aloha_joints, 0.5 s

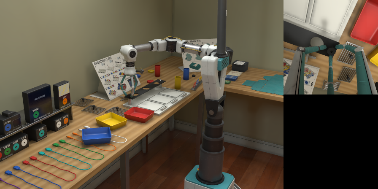R joints 99 3 -95 66 -83 88 162, 561 142 940, 0 0 -100, 16 99 0, 39, tips 0 -25 199, 22 13 199, -24 13 199. Torso joints 320. Base. Camera -685 2014 1794, 49 -80 -35, -85 -53 0
[1.728, 0.048, -1.663, 1.147, -1.452, 1.530, 2.826, 0.22, 0.000, -0.025, 0.199, 0.022, 0.013, 0.199, -0.024, 0.013, 0.199, 0.320, 0.000, 0.000, 0.000]

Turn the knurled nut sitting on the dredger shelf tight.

[1.719, 0.041, -1.642, 1.134, -1.464, 1.545, 2.180, 0.23, 0.000, -0.026, 0.199, 0.022, 0.013, 0.199, -0.024, 0.014, 0.199, 0.320, 0.000, 0.000, 0.000]
